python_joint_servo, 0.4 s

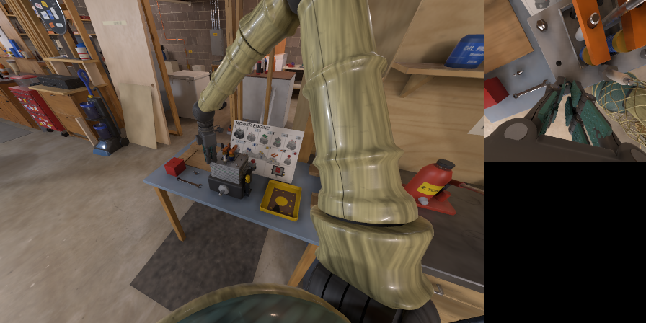R joints 146 16 11 105 -27 -45 -66, 731 -249 216, 0 0 -100, -100 7 0, 12. Torso joints 600. Base. Head -32 38. Camera 123 -47 681, 67 -42 -62, -53 -85 0
arm.servo_j([2.540, 0.277, 0.186, 1.834, -0.474, -0.793, -1.157])
arm.gripper.move(0.012)
torso.move(0.600)
base.move(0.000, 0.000, 0.000)
head.move(-0.560, 0.663)

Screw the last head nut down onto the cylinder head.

arm.servo_j([2.544, 0.101, 0.019, 1.803, -0.133, -0.739, -0.499])
arm.gripper.move(0.009)
head.move(-0.557, 0.662)
